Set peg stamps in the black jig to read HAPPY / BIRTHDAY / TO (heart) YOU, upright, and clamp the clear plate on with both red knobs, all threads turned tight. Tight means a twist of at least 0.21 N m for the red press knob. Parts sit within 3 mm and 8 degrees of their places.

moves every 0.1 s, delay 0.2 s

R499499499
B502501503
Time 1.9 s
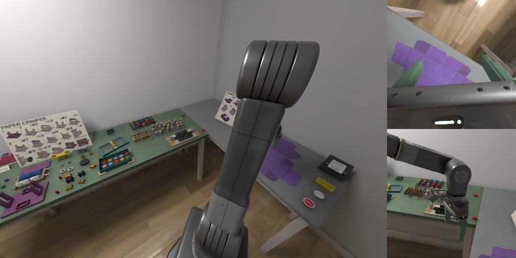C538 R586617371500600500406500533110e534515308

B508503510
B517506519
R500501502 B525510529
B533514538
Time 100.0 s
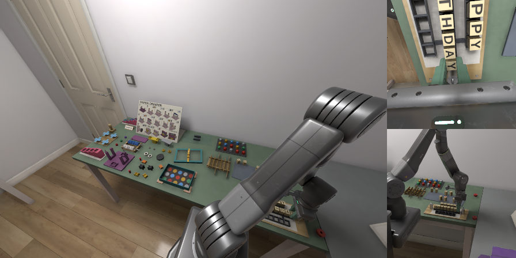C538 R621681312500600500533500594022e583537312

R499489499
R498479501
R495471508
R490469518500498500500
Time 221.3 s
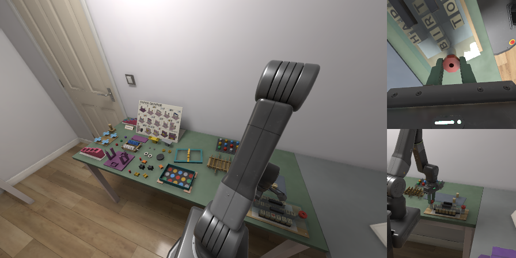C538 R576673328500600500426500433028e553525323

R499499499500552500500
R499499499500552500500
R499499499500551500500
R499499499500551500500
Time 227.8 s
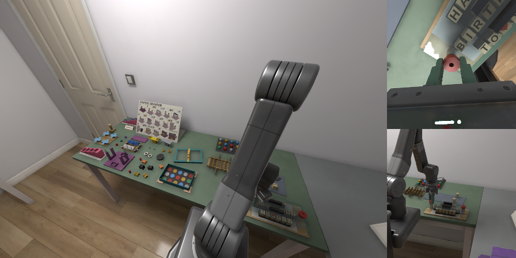C538 R576673328500600500536500407029e552525323

R500500500500504500500
R500500500500522500500
R500500500500541500500
R500500500500550500500
R500500500500552500500
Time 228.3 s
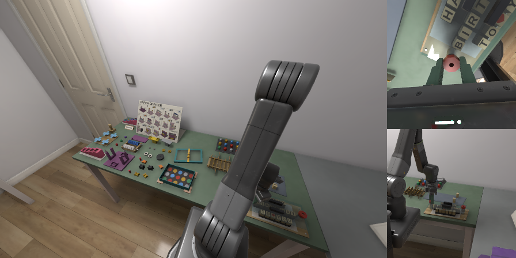C538 R576673328500600500514500401029e552525324

R500500499500552500500
R500500499500551500500
R500500499500551500500
R500500499500552500500
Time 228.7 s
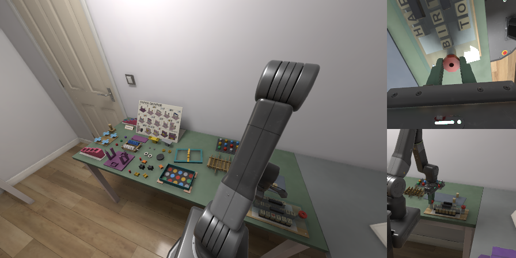C538 R576673328500600500440500420029e553525323

R500500499500552500500
R499500499500552500500
R499499499500552500500
R499499499500551500500
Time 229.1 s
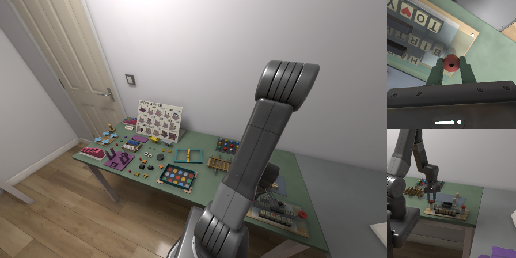C538 R576673328500600500401500486029e553525323

R499499499500551500500
R499499499500552500500
R499499499500552500500
R499499499500552500500
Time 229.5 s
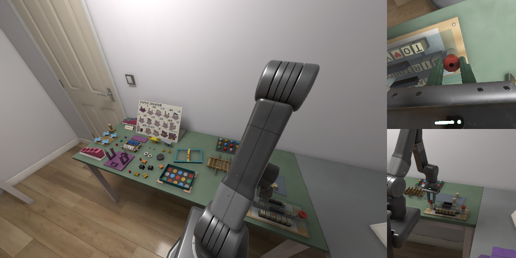C538 R576673328500600500420500560029e552525323

R499499499500552500500
R499499499500552500500
R499499499500551500500
R499499500500551500500
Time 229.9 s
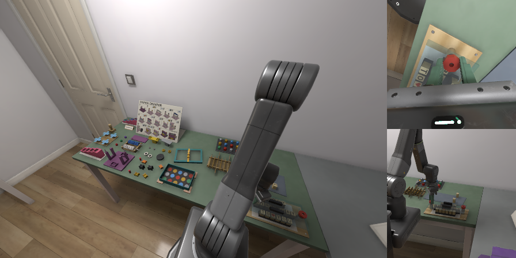C538 R576674328500600500486500599029e552525324

R499499500500552500500
R499499500500552500500
R499499500500552500500
R499499500500552500500
